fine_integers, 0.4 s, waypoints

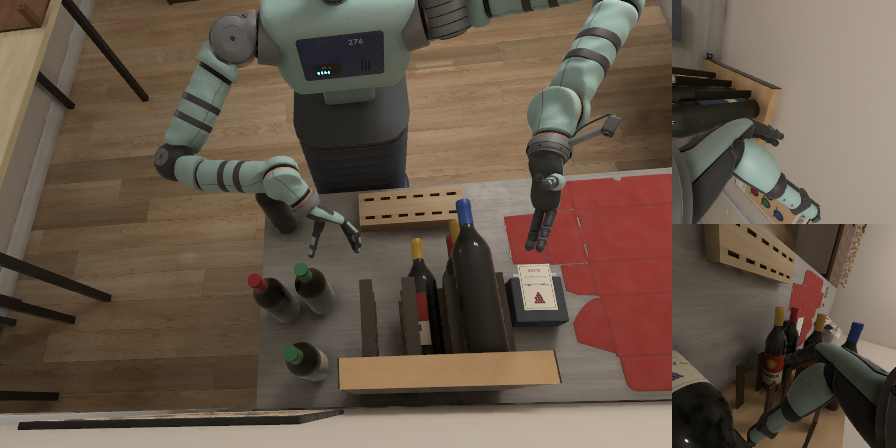R 483 -46 255, 78 -1 -62, -17 96 -22, 81, tips 13 -11 103, 18 89 104, 3 89 105. L 560 288 559, 71 -46 53, -60 0 80, 81, tips 12 11 103, 18 -89 104, 3 -89 106. Base. Camera 799 59 1140, -39 -10 -91, 2 99 -12
48274,-4606,25538,-3094,22279,-1620,8060,1305,-1093,10313,1808,8888,10430,335,8930,10522,55999,28775,55948,10234,3514,12010,8060,1235,1050,10321,1768,-8943,10409,325,-8942,10570,0,0,0

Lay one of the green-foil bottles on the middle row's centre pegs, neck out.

48761,-10924,24067,821,24064,-320,8049,1356,-1157,10241,1801,8907,10462,340,8935,10517,55988,28696,55970,10241,3513,12017,8060,1251,1013,10330,1717,-8866,10419,328,-8960,10567,-2,-10,0
